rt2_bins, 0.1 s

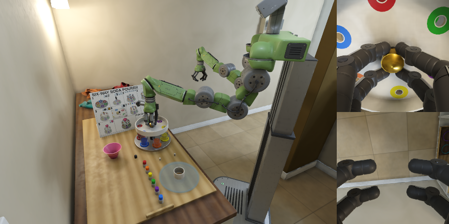R 495 -480 193, 0 0 -100, 75 66 0, 34, tips 19 -25 130, 18 25 130, -18 24 130, -18 -25 130. L 602 269 140, -1 0 -100, 9 -100 0, 5, tips 18 10 147, 18 -11 147, -18 -11 147, -18 11 147. Base. Camera 139 1122 719, 34 -82 -46, -93 -38 -1

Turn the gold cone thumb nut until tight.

0 128 128 128 128 128 128 186 128 128 128 128 128 128 128 128 128 128 128 128 128 128 128 127 128 86 254 128 127 128 128 127 128 128 129 128 128 129 128 128 128 128
